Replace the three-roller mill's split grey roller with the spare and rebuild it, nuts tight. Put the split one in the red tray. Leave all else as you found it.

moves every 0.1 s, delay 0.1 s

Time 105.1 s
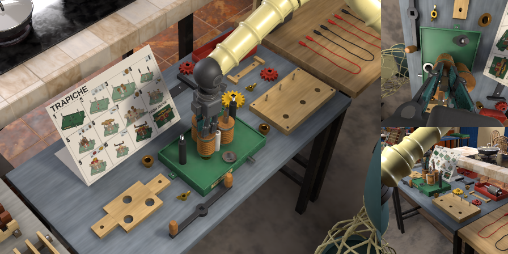C549 R514814526500600500447500585016e607714590

R500503500
R500503500
R500503500
R500502499e499503502
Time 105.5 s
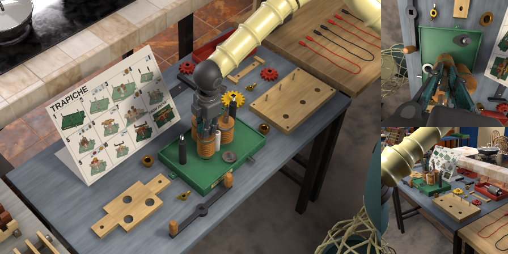C549 R514816526501600500447501585016e606715590

R501502499
R501501500
hold
hold
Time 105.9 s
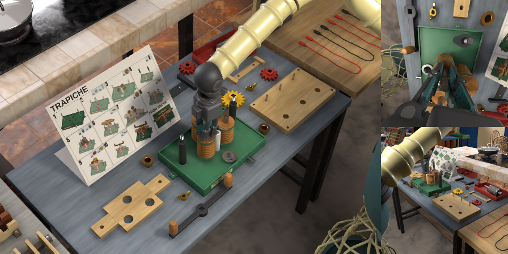C549 R514818526500600500447500585016e606716591

R500501500500500500519
hold
R500500500
hold
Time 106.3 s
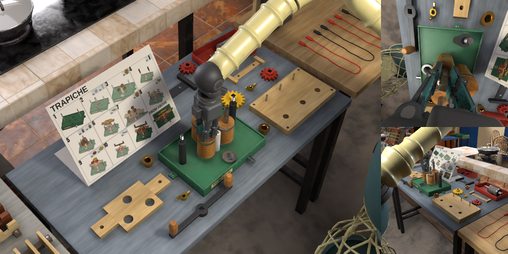C549 R514818526500600500447500585030e606716591

hold
hold
R500485500
R500468500500500500536
